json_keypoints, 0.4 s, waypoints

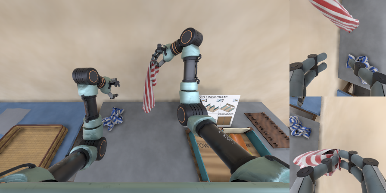R 692 -60 539, 48 57 -67, 81 0 58, 0, tips 0 -7 143, 12 10 145, -12 10 145. L 571 178 408, 51 -24 -82, -85 0 -53, 44, tips 0 31 146, 12 -30 147, -12 -30 147. Base. Head 0 48. Camera 132 0 837, 67 0 -74, 0 -100 0
{"right": {"points": [634.1, -128.8, 619.3, 683.5, -60.1, 533.6, 699.7, -60.2, 545.3], "thumb": [0.0, -6.8, 142.7], "index": [11.5, 10.3, 145.3], "middle": [-11.5, 9.5, 144.7]}, "left": {"points": [509.5, 207.2, 507.2, 543.8, 178.2, 391.3, 598.5, 178.4, 425.3], "thumb": [0.0, 31.2, 145.6], "index": [11.5, -30.3, 146.7], "middle": [-11.5, -30.4, 147.0]}, "base": [0.0, 0.0, 0.000], "head": [-0.001, 0.838]}

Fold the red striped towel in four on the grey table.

{"right": {"points": [633.3, -128.7, 629.0, 682.8, -60.0, 543.3, 699.0, -60.1, 555.0], "thumb": [0.0, 15.7, 128.9], "index": [11.5, -8.7, 135.9], "middle": [-11.5, -9.6, 135.4]}, "left": {"points": [508.8, 207.3, 516.4, 543.0, 178.3, 400.5, 597.7, 178.4, 434.6], "thumb": [0.0, 31.3, 145.6], "index": [11.5, -30.4, 146.7], "middle": [-11.5, -30.5, 146.9]}}
